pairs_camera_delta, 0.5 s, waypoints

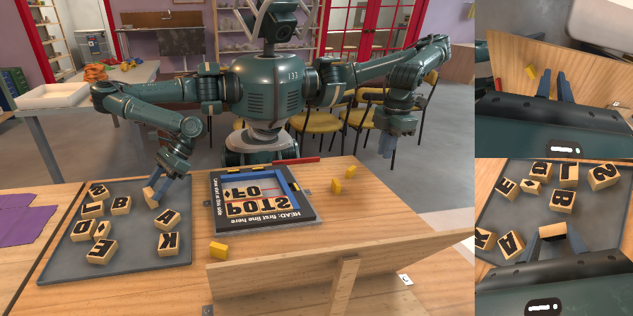R -233 91 730, -55 83 0, -59 -39 71, 49. L 417 -17 745, 3 87 50, 15 49 -86, 14. Base. Camera 482, -2 -87 -50

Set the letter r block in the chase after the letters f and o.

R: position x=-1 y=-37 z=-10 rotation rx=+8.4 ry=+16.4 rz=-6.9 grip=-10 | base forward=+0 left=+0 turn_left=+0.0
